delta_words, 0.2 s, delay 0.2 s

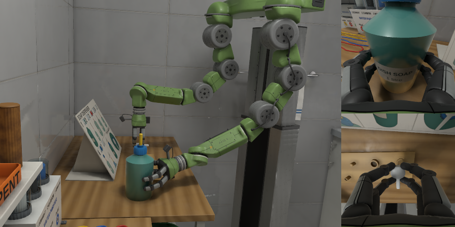R -134 449 1453, 0 100 -1, -16 1 99, 10, tips 19 -13 145, 18 13 144, -18 11 145, -18 -12 145. L -87 459 1072, -86 21 -47, -48 0 88, 92, tips 18 54 147, 18 -54 147, -18 -53 147, -18 54 147. Base. Camera 1308, 1 20 98, 100 -5 0

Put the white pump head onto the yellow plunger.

R right 15 up 59 near 80 ccw 2 close 10t500509496i500486494m500487494r500514494 L right 0 tipaway 0 close 15t500474499i500542494m500541494r500456494 B500500500
